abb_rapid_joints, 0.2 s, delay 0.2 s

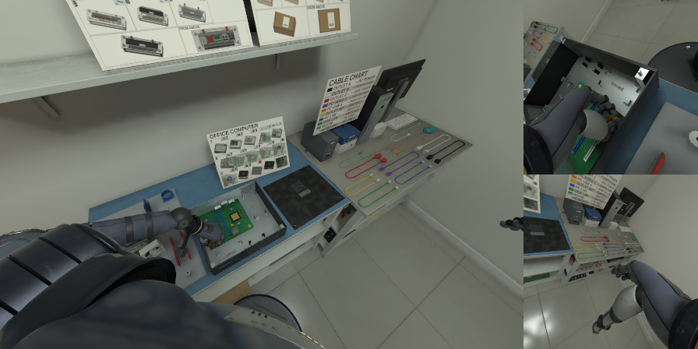R joints 82 102 -73 129 -101 64 -149, 409 -409 434, 0 0 -100, 100 0 0, 96, tips 15 -12 123, 21 106 124, 4 106 125, -13 107 122, -28 104 102. L joints -15 63 -31 107 62 -40 -40, 283 318 41, -10 20 -98, -45 87 22, 6, tips 22 -37 123, 24 -56 124, 6 -60 124, -10 -40 61, -21 -40 55. Torso joints 880. Base. Camera 122 29 788, 60 24 -76, 37 -93 0
T_ROB_R: MoveAbsJ [81.9,101.6,-72.8,129.1,-101.3,63.7,-148.5], vmax, fine, tool0;
T_ROB_R: g_MoveTo 96.0;
T_ROB_R: Set_thumb [15.0,-12.0,123.1];
T_ROB_R: Set_index [21.1,105.6,124.2];
T_ROB_R: Set_middle [4.0,106.3,125.3];
T_ROB_R: Set_ring [-12.5,106.7,121.6];
T_ROB_R: Set_little [-28.2,104.4,102.2];
T_ROB_L: MoveAbsJ [-15.1,62.5,-30.6,107.4,61.8,-39.7,-40.1], vmax, fine, tool0;
T_ROB_L: g_MoveTo 5.7;
T_ROB_L: Set_thumb [21.9,-37.1,122.8];
T_ROB_L: Set_index [23.7,-55.9,123.5];
T_ROB_L: Set_middle [6.1,-59.7,123.5];
T_ROB_L: Set_ring [-9.5,-40.1,61.0];
T_ROB_L: Set_little [-20.6,-39.6,55.3];
Set_torso [880.4];
Set_base [0.0,0.0,0.0];

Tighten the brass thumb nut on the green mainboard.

T_ROB_R: MoveAbsJ [81.9,101.5,-72.8,128.8,-101.2,63.8,-148.7], vmax, fine, tool0;
T_ROB_L: MoveAbsJ [2.7,60.4,-43.0,101.1,76.7,-62.3,-94.8], vmax, fine, tool0;
T_ROB_L: g_MoveTo 0.0;
T_ROB_L: Set_thumb [13.4,-57.5,113.9];
T_ROB_L: Set_index [21.9,-48.9,121.2];
T_ROB_L: Set_middle [5.8,-51.8,120.2];
T_ROB_L: Set_ring [-9.5,-40.6,57.8];
T_ROB_L: Set_little [-20.6,-39.8,52.7];
Set_base [0.0,0.1,0.0];
